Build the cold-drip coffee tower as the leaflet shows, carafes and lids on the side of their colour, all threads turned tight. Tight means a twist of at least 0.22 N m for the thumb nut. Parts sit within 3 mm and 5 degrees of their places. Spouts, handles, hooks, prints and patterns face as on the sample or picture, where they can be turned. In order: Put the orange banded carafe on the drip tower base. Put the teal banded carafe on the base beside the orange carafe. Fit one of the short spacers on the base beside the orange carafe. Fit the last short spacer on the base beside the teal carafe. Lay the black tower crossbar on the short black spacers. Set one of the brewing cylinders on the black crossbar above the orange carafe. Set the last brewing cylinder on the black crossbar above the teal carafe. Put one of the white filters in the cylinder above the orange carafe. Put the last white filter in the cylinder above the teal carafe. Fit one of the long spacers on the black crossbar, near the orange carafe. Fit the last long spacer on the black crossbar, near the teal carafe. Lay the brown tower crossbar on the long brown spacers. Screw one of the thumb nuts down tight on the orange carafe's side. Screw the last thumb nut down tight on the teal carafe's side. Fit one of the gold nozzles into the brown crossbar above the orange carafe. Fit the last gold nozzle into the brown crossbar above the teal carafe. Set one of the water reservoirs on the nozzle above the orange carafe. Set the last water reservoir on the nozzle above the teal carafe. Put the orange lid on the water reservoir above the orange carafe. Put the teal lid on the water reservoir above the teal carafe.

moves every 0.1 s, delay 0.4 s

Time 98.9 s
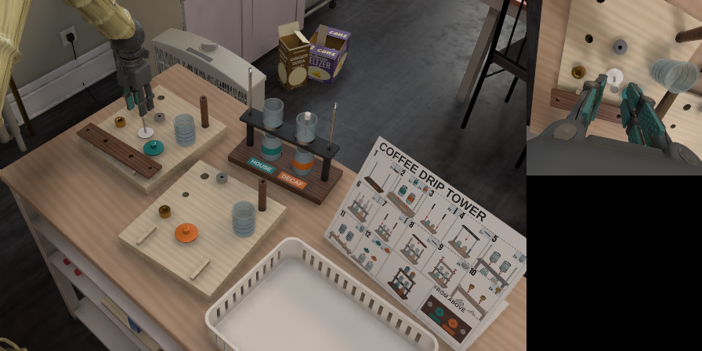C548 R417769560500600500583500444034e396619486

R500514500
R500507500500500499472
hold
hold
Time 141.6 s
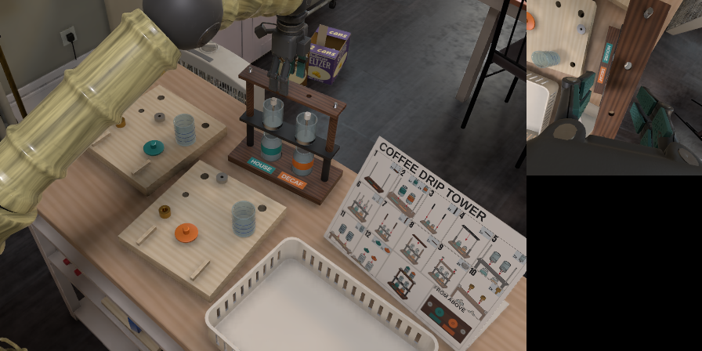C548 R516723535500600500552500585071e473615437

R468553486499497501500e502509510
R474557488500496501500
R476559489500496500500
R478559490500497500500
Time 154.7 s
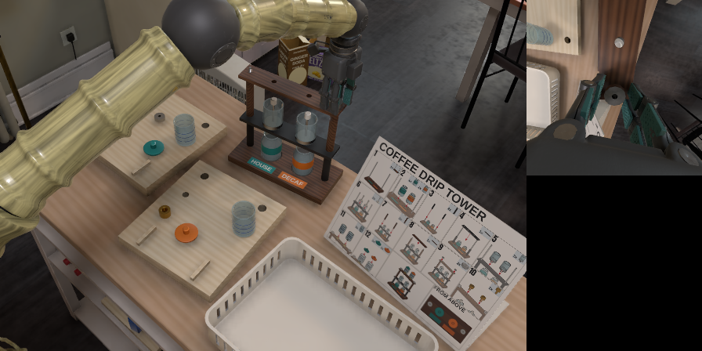C548 R548728522500600499560500580040e480623435

R499499500500444500500
R499500499500446500500
R499500500500462500500
R499500500500484500500
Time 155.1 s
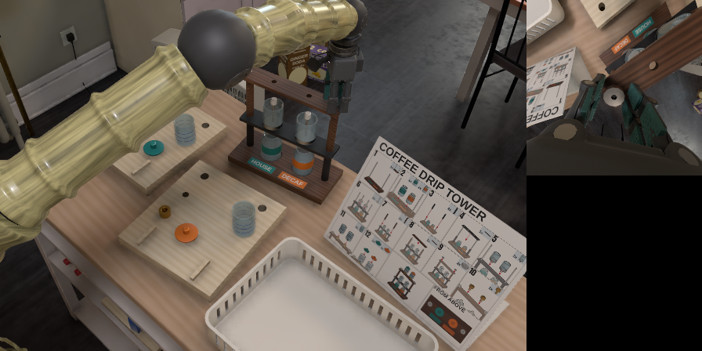C548 R548728522500600499479501598040e486627428

hold
hold
R499499500500523500479
R499499500500546500500
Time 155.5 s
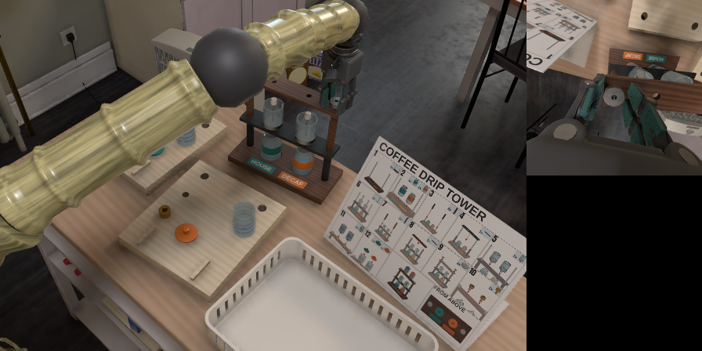C548 R548729521500600500424500565040e490631424

R499499500500555500500
R499499500500555500500
R498499500500556500500
R499499500500556500500
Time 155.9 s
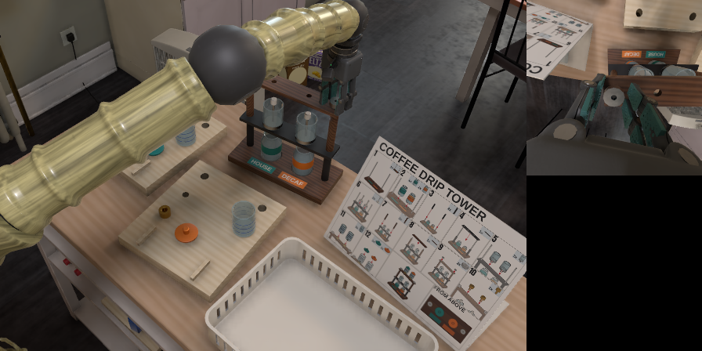C548 R548729521500600499441500580034e490631425

R499499499500557500500
R499499499500558499500
R499499499500558500500
R499499499500558500500
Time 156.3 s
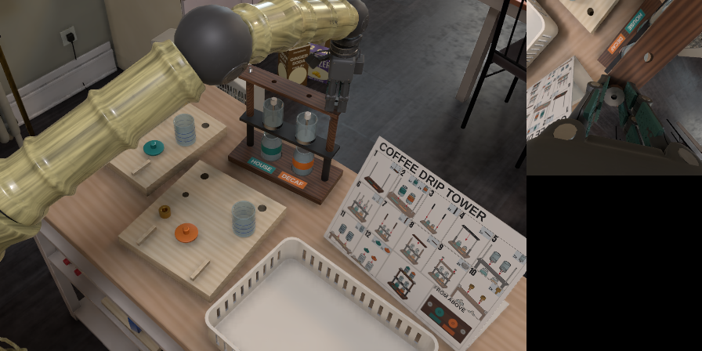C548 R548729522500600500521500598027e484626430

R498499499499557500500
R498499499499557500500
R498499499499558500500
R498499499499558500500
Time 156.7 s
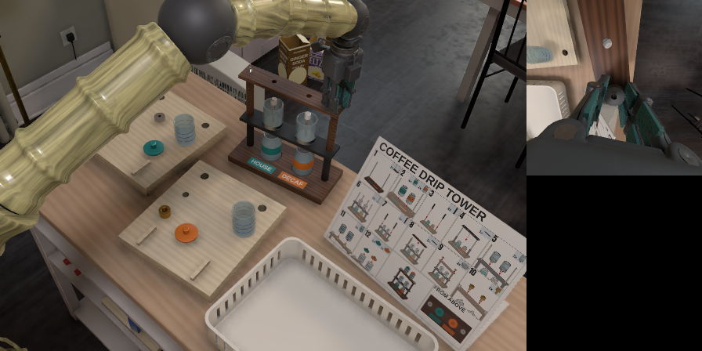C548 R548729522499600500588500547027e478622437

R498499498499557500500
R498499498499557500500
R498499499499558500500
R498499499499558500500
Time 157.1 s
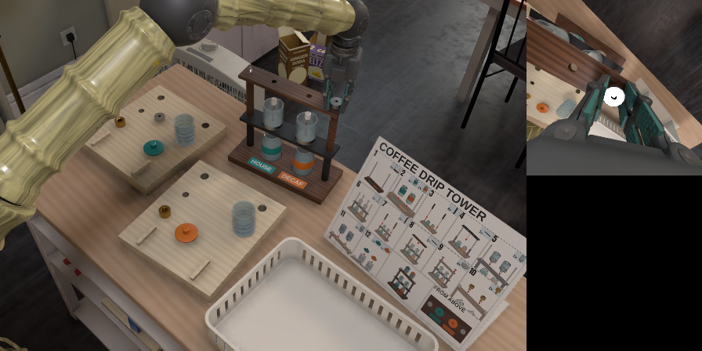C548 R548729522500600500593500463027e470620445

R498498499500558500500
R498498499500558500500
R498498499500557500500
R498498499500558500500
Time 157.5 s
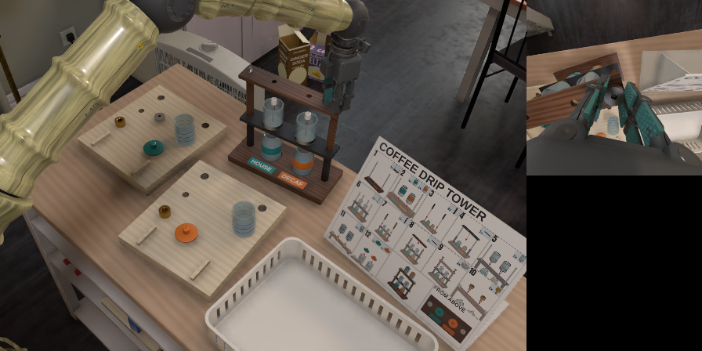C548 R548729522500600500532500405027e463620454

R498498499500557500500
R498498500500557500500
R498498500500557500500
R498498500500556500500
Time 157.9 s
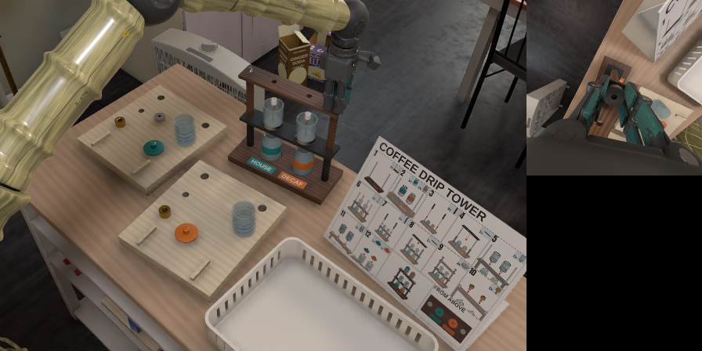C548 R548729522500600500448500415027e455622462

R498498500500555500500
R498498500500555500500e487514516
R498498500500554500500
R499498499500554500500e483527523
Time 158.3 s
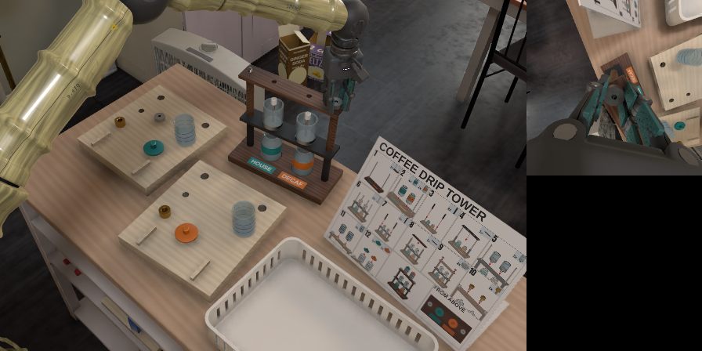C548 R548729522500600500401500485027e449627470

R499498500500542500500e481531524
R498498500499520500500
hold
hold
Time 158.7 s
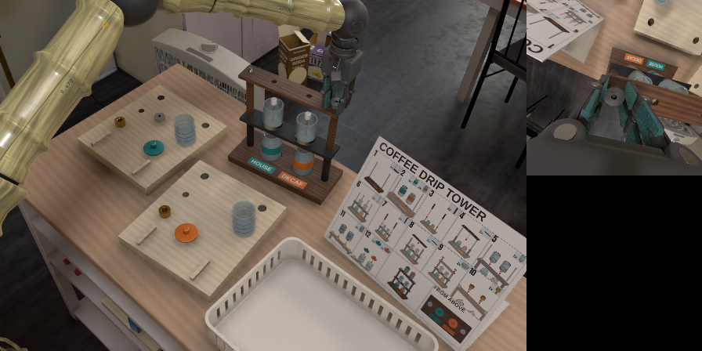C548 R548729522499600500422499563027e443632476

R498498499500477500513
R498498499500454500500e504491494
R498497499499445499500
R499499499499445500500
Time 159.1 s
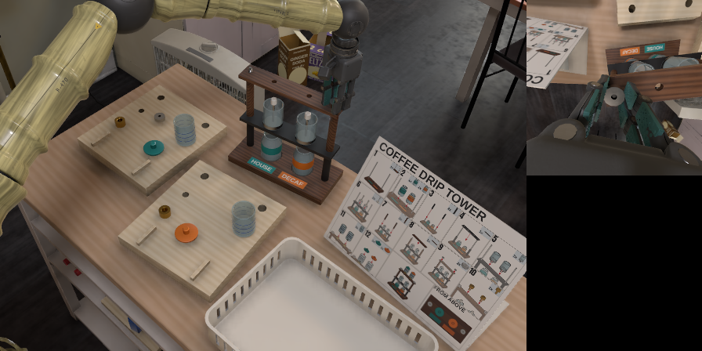C548 R548729522499600500443499582027e439640482

R500500500500446500500
R500500499500446500500
R500499499500446500500e510488488
R499499500500446500500
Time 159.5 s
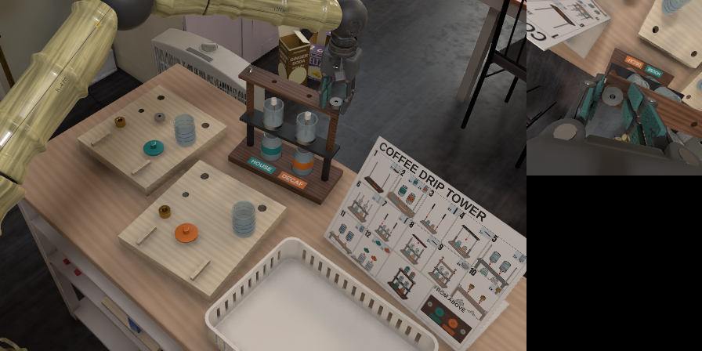C548 R547728522500600500405500531041e440637481

R499499501500445500500
R499499500499444500500
R500499500500443500500e512490486
R500499500500444500500
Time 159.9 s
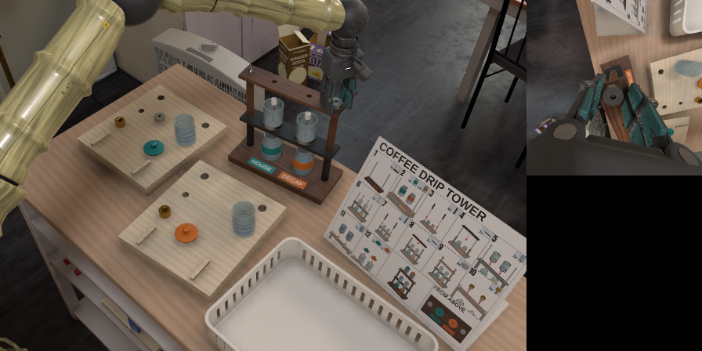C548 R548729522500600500412500452040e444631475

R499499500500443500500
R499499500500443500500
R499499499500443500500
R500499500500443500500
